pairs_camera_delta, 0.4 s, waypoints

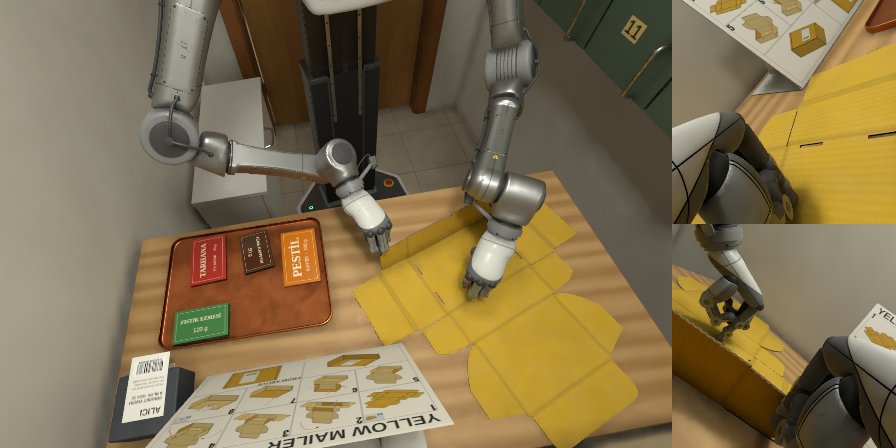R 109 56 777, 25 76 61, 42 48 -77, 0, tips 22 47 87, 18 52 135, 7 47 80, -11 43 72. L 301 138 755, 3 60 80, 46 -72 52, 0, tips 22 -48 87, 19 -50 134, 6 -47 81, -11 -43 71. Base. Camera 751, -7 -52 -85

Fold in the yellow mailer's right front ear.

R: position x=+40 y=+38 z=-39 rotation rx=+3.3 ry=-5.3 rz=-3.9 thumb thumb_x=+0 thumb_y=+1 thumb_z=+1 index index_x=+0 index_y=-2 index_z=+0 middle middle_x=+0 middle_y=+0 middle_z=+0 ring ring_x=+0 ring_y=+0 ring_z=+0 | L: position x=+0 y=+5 z=+11 rotation rx=+0.6 ry=+0.1 rz=-0.1 thumb thumb_x=+0 thumb_y=+0 thumb_z=+0 index index_x=-3 index_y=-15 index_z=+3 middle middle_x=+0 middle_y=+0 middle_z=+0 ring ring_x=+0 ring_y=+0 ring_z=+1 | base forward=+0 left=+0 turn_left=+0.0
